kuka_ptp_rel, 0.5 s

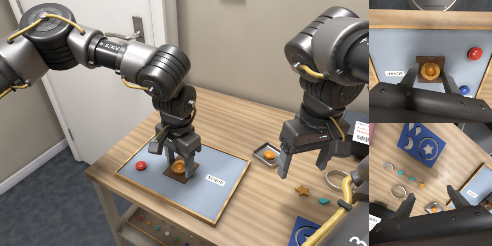R joints 125 28 -128 88 -71 31 100, 576 -294 116, 0 0 -100, -71 70 0, 80. L joints 108 -5 -107 84 -74 20 167, 513 -21 32, 0 0 -100, 20 98 0, 56. Torso joints 569. Camera 126 -305 546, 65 44 -61, 53 -85 -4

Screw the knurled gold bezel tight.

L: PTP_REL {A1 0.00, A2 -0.10, A3 -0.08, A4 -0.22, A5 -0.04, A6 0.14, A7 -0.39}
L: GRIP(35.1)
